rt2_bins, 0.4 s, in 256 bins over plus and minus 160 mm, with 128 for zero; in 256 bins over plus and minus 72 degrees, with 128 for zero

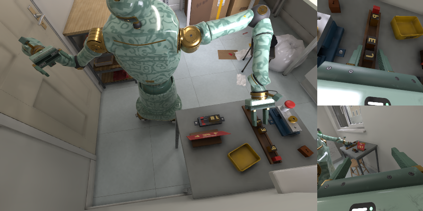R 358 -344 299, 49 87 -7, 87 -49 6, 110. L 454 593 39, 73 18 -66, 24 -97 1, 41. Base. Camera 784 205 732, -49 -14 -86, -11 99 -9

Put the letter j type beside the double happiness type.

0 128 128 128 128 128 128 0 128 128 128 128 128 128 224 128 128 128
